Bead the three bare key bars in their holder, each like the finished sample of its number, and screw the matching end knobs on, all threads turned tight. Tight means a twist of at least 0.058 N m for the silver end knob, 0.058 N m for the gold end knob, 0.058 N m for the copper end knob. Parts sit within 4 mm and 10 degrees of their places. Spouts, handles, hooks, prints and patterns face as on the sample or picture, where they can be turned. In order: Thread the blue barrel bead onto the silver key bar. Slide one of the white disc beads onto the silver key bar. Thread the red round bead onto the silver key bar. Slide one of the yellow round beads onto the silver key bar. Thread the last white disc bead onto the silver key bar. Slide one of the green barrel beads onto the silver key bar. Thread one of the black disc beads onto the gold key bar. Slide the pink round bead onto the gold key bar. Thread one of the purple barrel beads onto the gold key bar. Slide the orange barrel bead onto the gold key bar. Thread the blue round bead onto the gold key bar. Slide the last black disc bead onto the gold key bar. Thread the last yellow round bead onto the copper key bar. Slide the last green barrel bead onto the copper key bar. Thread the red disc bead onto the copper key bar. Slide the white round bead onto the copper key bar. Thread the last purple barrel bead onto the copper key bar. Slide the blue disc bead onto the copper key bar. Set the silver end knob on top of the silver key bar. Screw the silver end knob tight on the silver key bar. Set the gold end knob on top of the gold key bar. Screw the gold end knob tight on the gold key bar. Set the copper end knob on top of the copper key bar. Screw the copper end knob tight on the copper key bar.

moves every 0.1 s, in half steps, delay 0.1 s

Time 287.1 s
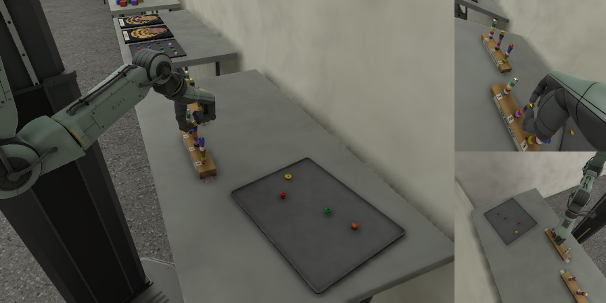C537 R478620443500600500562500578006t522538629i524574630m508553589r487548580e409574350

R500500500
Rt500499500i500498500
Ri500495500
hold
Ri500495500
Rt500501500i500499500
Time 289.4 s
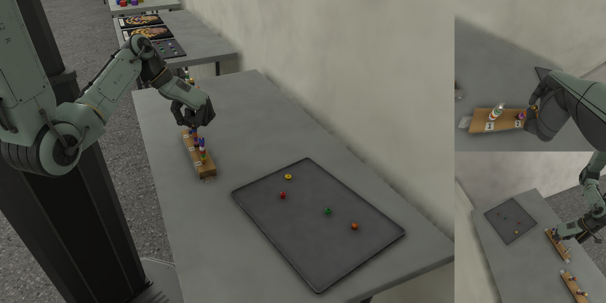C537 R478620444500600501597500475003t519539629i525568629m508554576r487551567e421576365

R491498482496534501500
hold
hold
R497498495500500500500
hold
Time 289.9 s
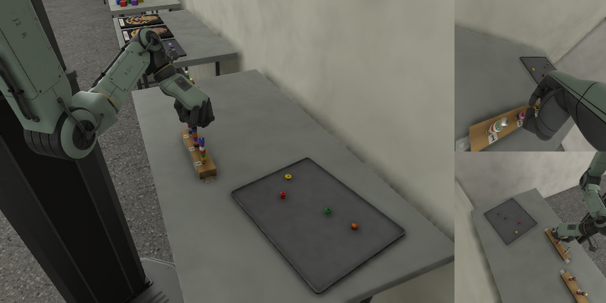C537 R478620444500600500587500451001t521541629i525567629m508554576r487552567e424576373

Rt503519490i502490496
R499498492t501514494
Rt501515493i502489494
Rt501516492i503488493
Ri503487493
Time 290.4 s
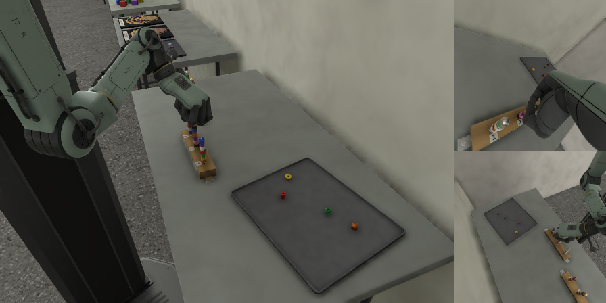C537 R478620445500600500587500451000t524548627i526559628m508554576r487552567e424576374

R498500498t501516491i503487492
Ri503487491
Rt501516490
Ri503488491
R500500500t501515490
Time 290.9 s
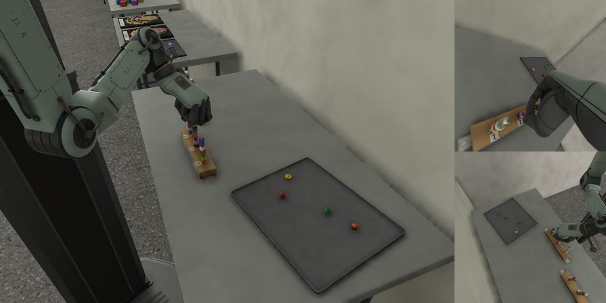C537 R478620445500600500587500451000t524548628i526559629m508554576r487552567e424576375

Rt501514490i504489491
Rt501513490i504490491
hold
R498498498t501512490i504491491
Rt500508491i501495493m500500501r500499501
Rt499497497i501506499m500500502r500498506
Rt498486501i499518504m500499507r500498507
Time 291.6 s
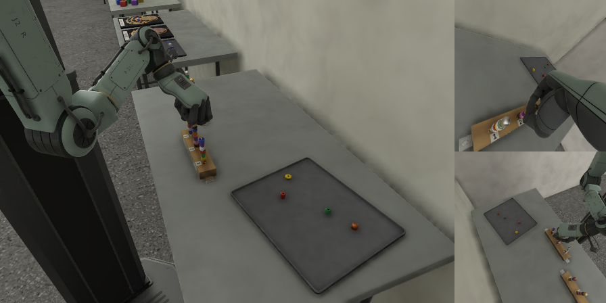C537 R478620445500600500587500451000t524548625i526561626m508554577r487551568e424576375

Rt497483503i498521505m500499512r500496509
Rt498488503i498515504m500499509r500498508
Rt499497501i499503501m500500506
Rt500502500i500498501r500501502
Rt501503500i500496500
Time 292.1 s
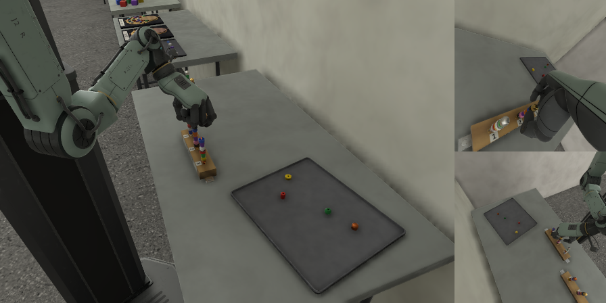C537 R478620445500600500587500451014t521533628i524581631m508552588r487548580e424576375

Rt501503500
Ri500498499
Rt500502500i500498500
Rt500501501
Rt500501501
Ri500499500
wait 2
R499498492500492500500t500501500i500499500
R497492481500476500500
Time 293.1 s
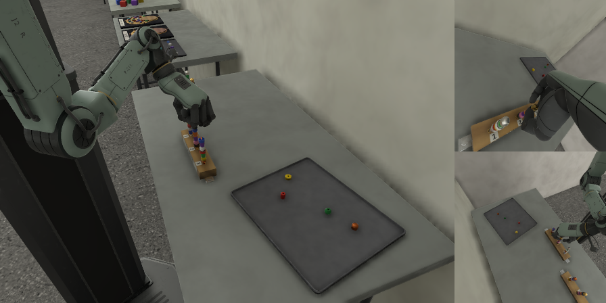C537 R478620445500600500587500451007t522538629i524575631m508553589r487548580e424576375

R497492479500456500500
R500496490500436500500
R502500498500426500500
R502500502500426500500
R502500502502444498500
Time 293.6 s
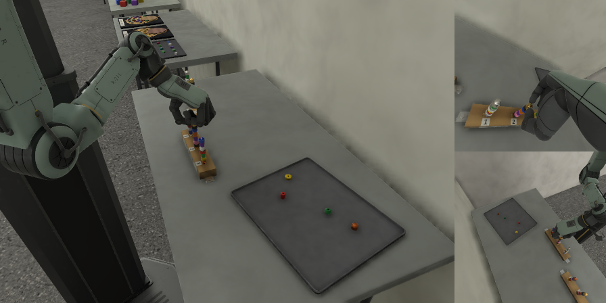C537 R477618442499600499600501495005t522539629i524574631m508553589r487548580e420576359

R502498500502472498500
R500500500
hold
Rt500502500i500496500
Rt500504500i500495500
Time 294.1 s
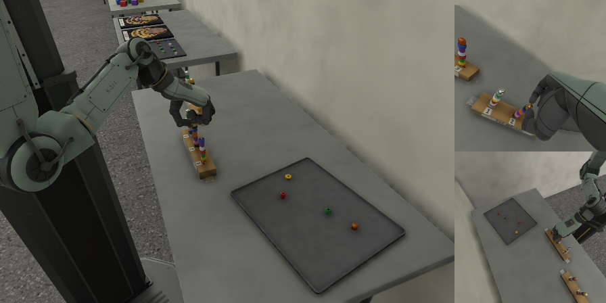C537 R478618442500600499598500522005t522539629i524574631m508553589r487548580e417576353

Ri500494500
Rt500499499i500499499
Rt501506497i502493496m500500498r500500498
R500500500t502513493i503487492m500499496r500500496
Rt502518491i503483490
Rm500500496r500500496
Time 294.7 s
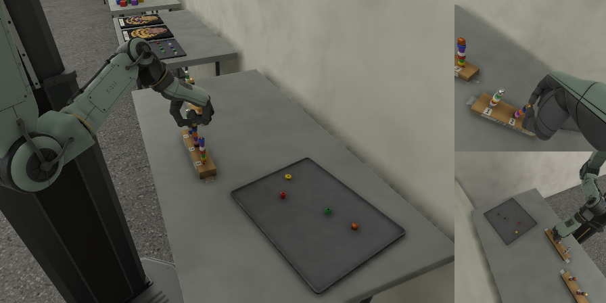C537 R478619442500600500598500521000t523541628i525569630m508552587r487548578e417576353

R500500502500508500500t502518491i502483490m500500496r500500497
R500502502500524500500m500500496r500500497
R498504502500542500500i501482489m500500496r500501497
R498504498500562500500m500500496r500501497
R496504497500574502500
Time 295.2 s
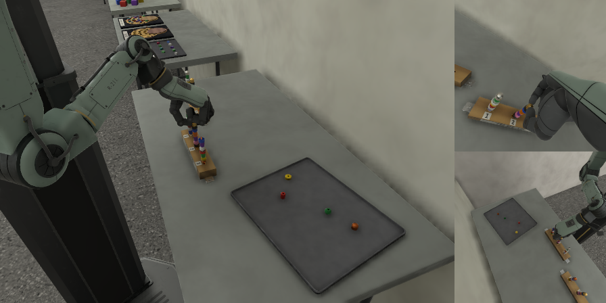C537 R478618442500600500600500509000t521542628i524569631m508552582r487548573e419576357

R496504499500578502500m500501497r500501497
R498504498498562502500
R498504498498530502500
Rt509518490m500501499r500502499
hold
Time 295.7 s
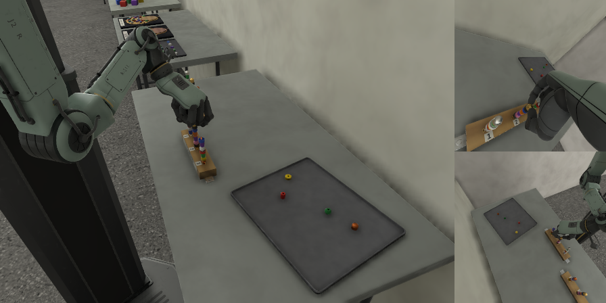C537 R477618442500600501587500451000t517542628i527569631m508553577r487550569e424576372

R500504498498500500500
hold
hold
R500500500t510518490
hold
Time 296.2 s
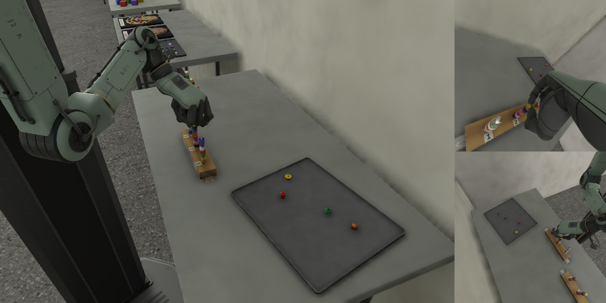C537 R477618442501600500587499451000t518542628i527569631m508554576r487552568e424576372

hold
hold
R500500500
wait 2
Rt510519489
Rt507514493i500487493
Rt502504498i500496498
Rt500499500i501500500
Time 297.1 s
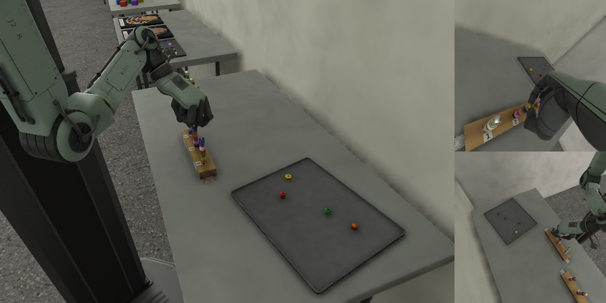C537 R477618442500600500587500451000t519542628i525568631m508554576r487552568e424576372

Ri501501500
Rt500499500i501501500
Rt500499500i501502500
Rt500496500i501504500
Rt501493500i499508500m500499504r500498504
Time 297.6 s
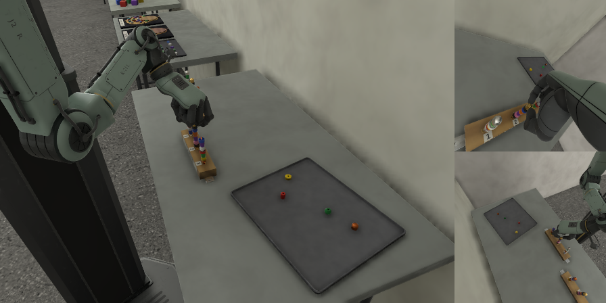C537 R477618442500600500587500451003t518540629i527571631m508554576r487552568e424576372

Rt503495500i498506500m500498508r500497507
Rt503499500i498503500m500498509r500497508
Ri498500500m500500507r500499506
Rm500501505r500500505
Rr500500503
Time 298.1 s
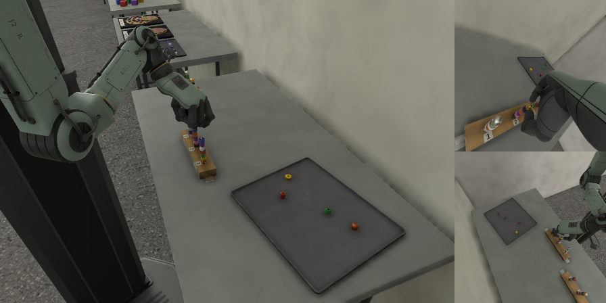C537 R477618442500600500587499451010t522536629i524577631m508552587r487549577e424576372

Rm500500502
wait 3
R500500502
hold
hold
R502500500500498500500
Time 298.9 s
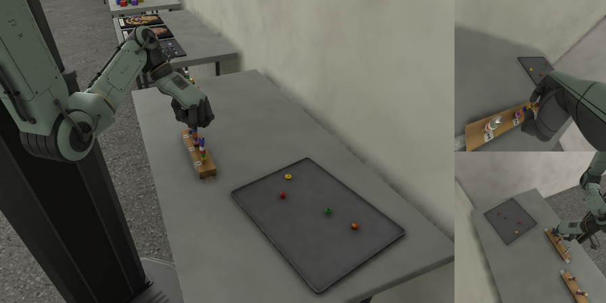C537 R477618442500600500587499451010t522536628i524577631m508552589r487549579e424576372

R502506498500486500500t500503500i500497500
R502510498500470500500t501504499i500496498
R502506498500452500500t501500500i500499500
R502502500502440500500i500499500
R502500500502438500500t501505498i501494498m500500498r500500498
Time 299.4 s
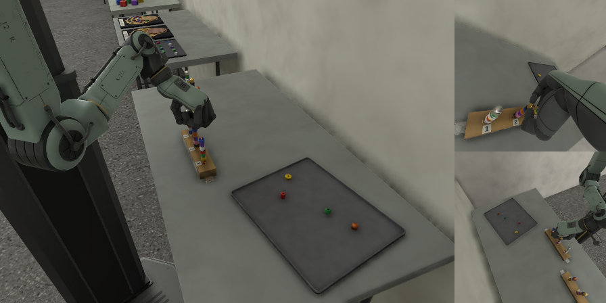C537 R477620442500600499597500476007t523538628i524574630m508552589r487549579e422576366

R502500500500442500500t501512495i502488494m500500496r500500496
R500498500500462498500t501512495i502489495
R500498500502486498500t499499501i499505502m499500503r500500503
Rt499499502i499505503m500500503
Rt499501500i500500501m500500503r500500503
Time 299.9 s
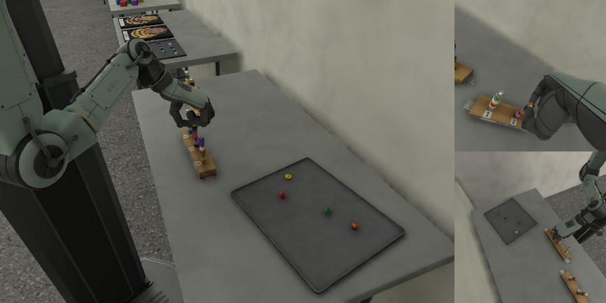C537 R478620442500600500599500511003t523540628i524571629m508552588r487548578e418576355

Rt501509496i502490496m500500498r500500498
Rt502516491i503483491m500500496r500500496
Rt502518491i503484491
Rt502519491i503484492m500500496r500500496
R500506500m500500496
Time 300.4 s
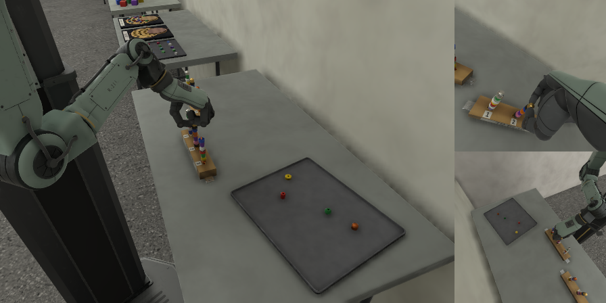C537 R478620442501600500599499511001t523541628i525569629m508552585r487549576e418576355

R500512500500502500500m500500496r500500497
R500512500500516502500t503518490m500500496r500501497
R500512502500534502500
R498512502498556502500m500500497r500501497
R498510500498574502500
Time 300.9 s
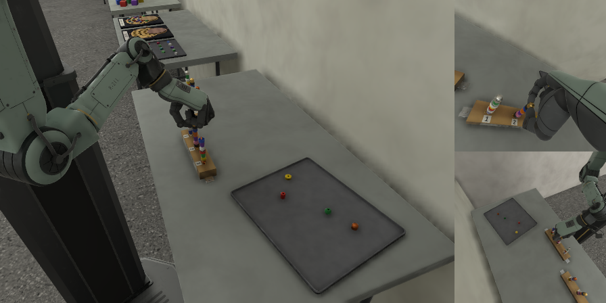C537 R477620442501600501600499493000t521541628i529568628m508552579r487550571e419576357

R498506500498568502500m500501498r500501497
R498502500498548502500
R500502498498526502500t508519490m500501498r500502498
hold
hold
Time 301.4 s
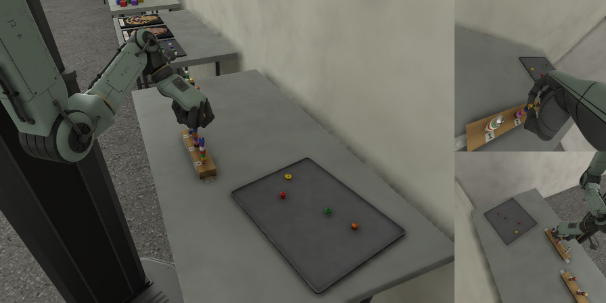C537 R477620442501600500587500451000t518542628i529567629m508554576r487552567e424576372

R500500500500500500500
hold
hold
Rt509519489
Rt508517490
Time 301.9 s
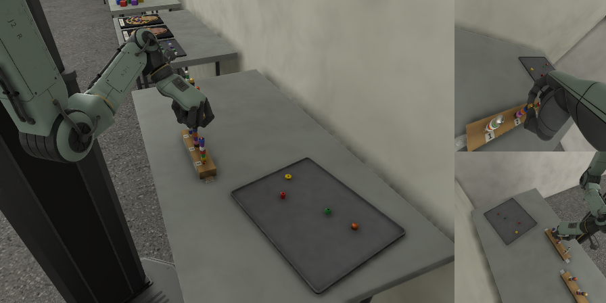C537 R477620442501600500587499451000t519542628i529567629m508554575r487552567e424576372

Rt504508496i499494497
Rt499500500i500499500
Rt499499500i500501500
hold
Rt500499500i500502500
Rt500498500i500504501m500500501r500500501
Rt501498500i500505501
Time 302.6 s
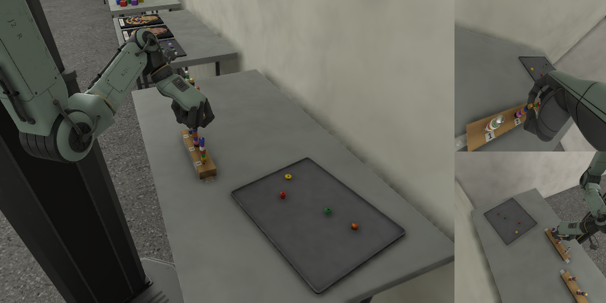C537 R477620442501600500587500451002t519540629i529568629m508554575r487552567e424576372

hold
Ri500505502
Ri501506502
R503494496500490500500
R503490494498476500500i501506502
R505490495498454500500
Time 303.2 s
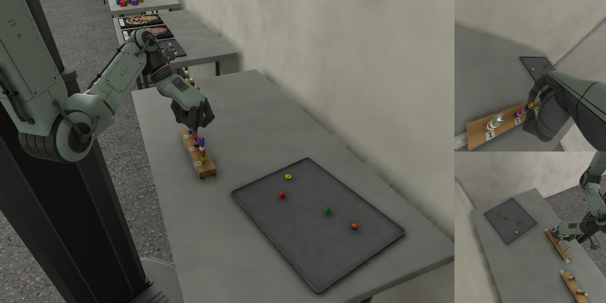C537 R477620443500600500589500454005t520538629i529570629m508554576r487552568e423576371

R507490497500434500500i500506502
R509490497502426500500t500501500
R504498499502426500500t501501500i498500500m500499505r500498504
R502500502502444498500t502501500i498498499m500498508r500497508
R500498502502474498500i497498499m500499508
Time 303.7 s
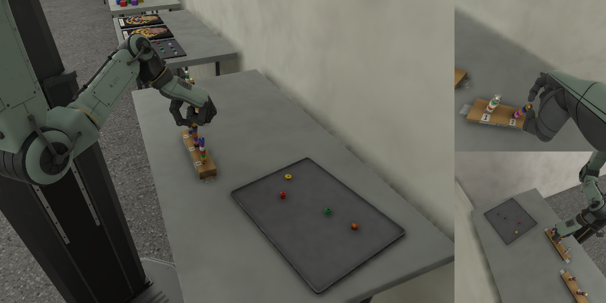C537 R478618442499600499600501503007t520538629i529576631m508554576r487552568e418576356

hold
Rt501500500i498500500m500501506r500499505
Rt501503500i498497500
Rt501504500i499496500
Rt501499500i500496500
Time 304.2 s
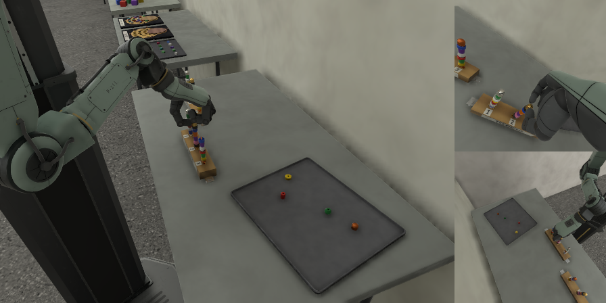C537 R478618442500600500598500521005t522539629i525573630m508553589r487548579e417576353

Ri500496501
Rt500500499i499500500
Rt501509496i501494496m500500498r500500498
Rt502516493i503488492m500499496r500500496
Rt502519491i503484491
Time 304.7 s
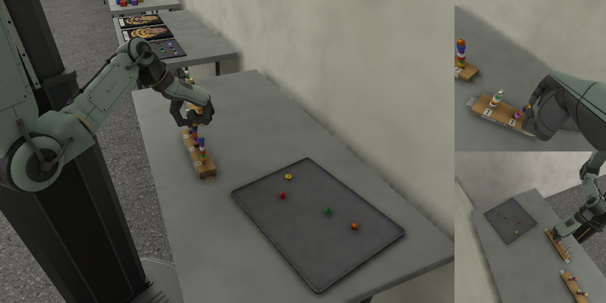C537 R478618442500600500598500521002t522540628i524569630m508553589r487548579e417576353

R500502500500510500500i503485491m500500496r500500496
R500504502500524500500i501483491m500500496r500500497
R500506502498544500500t502518491i502483490m500500496r500500497
R498506498498564502500m500500496r500501497
R498506500500576502500m500500496r500501497
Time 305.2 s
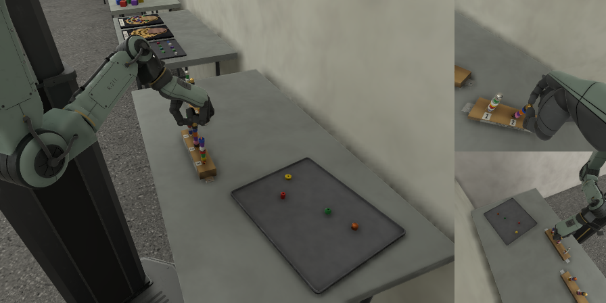C537 R478618442501600500600499503000t521542628i526569630m508552582r487548573e419576357

R498506498498580502500
R498506498498560500500m500500497r500501497
R500504500498526500500
R500504498498506502500t508518490m500501498r500501498
hold
